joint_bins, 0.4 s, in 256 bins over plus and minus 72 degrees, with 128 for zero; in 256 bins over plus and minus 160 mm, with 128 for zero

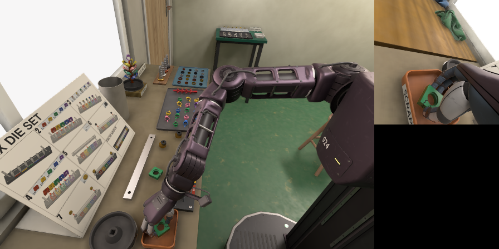R joints 87 5 -114 81 58 -38 55, 527 138 18, 0 0 -100, 74 68 0, 32, tips 13 16 105, 20 61 105, 5 61 105, -9 35 47, -18 35 43. Torso joints 600. Camera 444 370 568, 7 -77 -63, -99 -12 3

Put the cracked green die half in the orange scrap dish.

128 128 128 128 128 127 129 130 128 119 129 129 134 129 128 135 129 128 128 128 128 128 128 128
